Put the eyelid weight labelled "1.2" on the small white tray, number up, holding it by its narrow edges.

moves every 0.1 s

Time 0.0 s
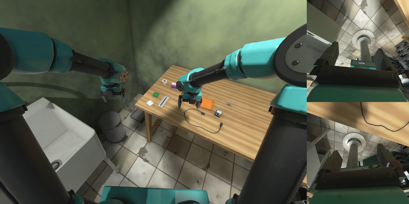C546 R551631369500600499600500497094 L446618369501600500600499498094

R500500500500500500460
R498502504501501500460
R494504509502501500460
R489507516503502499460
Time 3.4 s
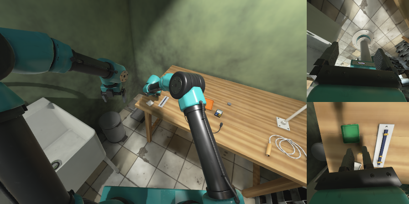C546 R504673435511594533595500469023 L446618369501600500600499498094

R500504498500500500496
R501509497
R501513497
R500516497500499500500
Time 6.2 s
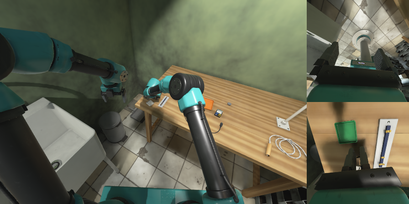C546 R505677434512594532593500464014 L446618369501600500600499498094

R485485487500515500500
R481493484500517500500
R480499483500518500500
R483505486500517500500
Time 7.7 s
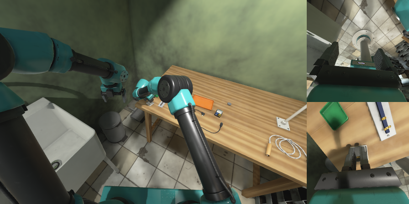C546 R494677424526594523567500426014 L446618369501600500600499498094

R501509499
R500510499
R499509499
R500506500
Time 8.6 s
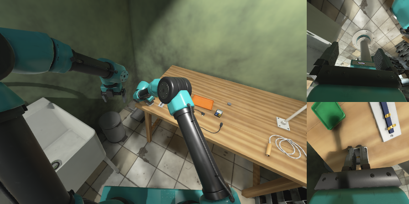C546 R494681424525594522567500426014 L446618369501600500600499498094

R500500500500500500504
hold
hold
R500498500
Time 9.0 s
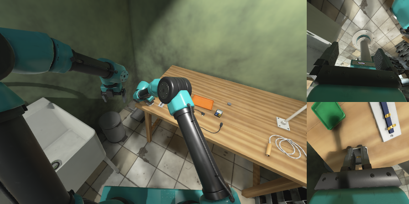C546 R494681424525594522567500426018 L446618369501600500600499498094

R500494500
R500487500
R500480499
R498473496500500500532
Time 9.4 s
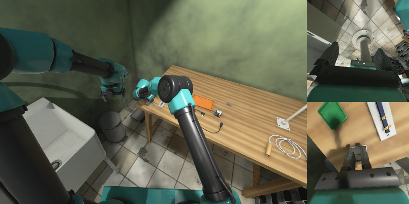C546 R494676424525594522567500426018 L446618369501600500600499498094

R494468490
R491469485
R490474483
R491480484
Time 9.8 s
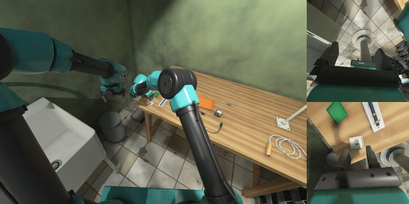C546 R491663418525594523567500426047 L446618369501600500600499498094

R493486488
R496492493
hold
hold
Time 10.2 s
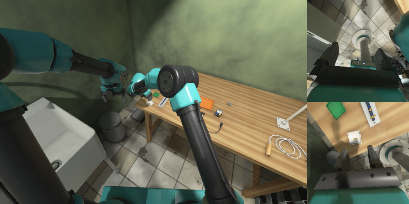C546 R489659414525594523567500426050 L446618369501600500600499498094

R500500500
hold
hold
hold
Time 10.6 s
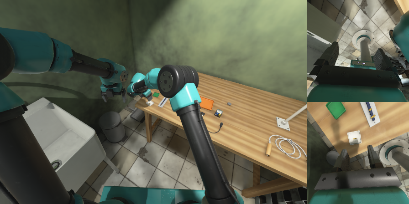C546 R489659414525594522567500426050 L446618369501600500600499498094

hold
hold
hold
hold
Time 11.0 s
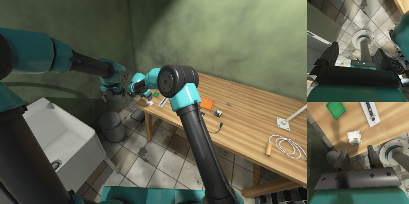C546 R489659414525594522567500426050 L446618369501600500600499498094

done
